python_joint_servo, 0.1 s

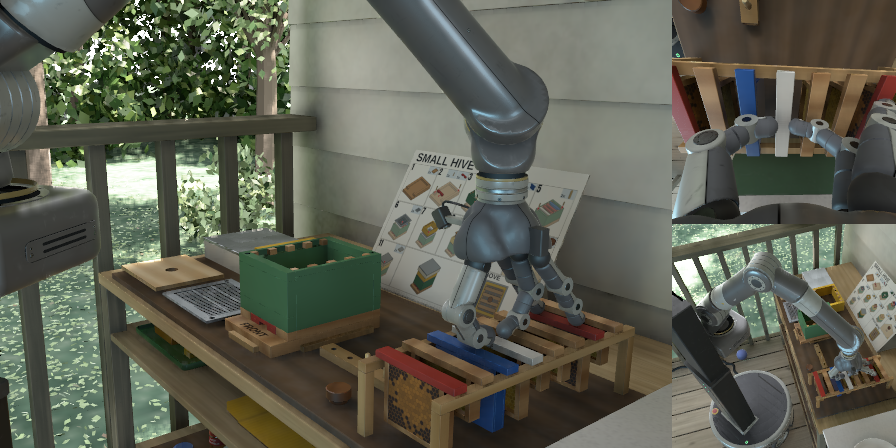R joints 74 44 6 94 -17 48 -43, 275 -557 117, 3 -2 -100, 81 -59 3, 12, tips 0 -20 158, 30 117 164, 0 16 160, -30 119 162. Torso joints 797. Base. Camera -542 -611 445, 93 30 -23, 30 -95 0
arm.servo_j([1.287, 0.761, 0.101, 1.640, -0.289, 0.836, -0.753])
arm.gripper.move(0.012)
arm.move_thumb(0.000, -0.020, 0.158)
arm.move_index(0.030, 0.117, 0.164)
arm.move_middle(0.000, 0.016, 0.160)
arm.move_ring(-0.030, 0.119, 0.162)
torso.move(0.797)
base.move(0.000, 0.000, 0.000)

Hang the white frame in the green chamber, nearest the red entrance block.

arm.servo_j([1.286, 0.752, 0.100, 1.641, -0.292, 0.848, -0.756])
arm.gripper.move(0.000)
arm.move_thumb(0.000, -0.013, 0.154)
arm.move_index(0.030, 0.110, 0.169)
arm.move_middle(0.000, 0.005, 0.154)
arm.move_ring(-0.030, 0.111, 0.168)
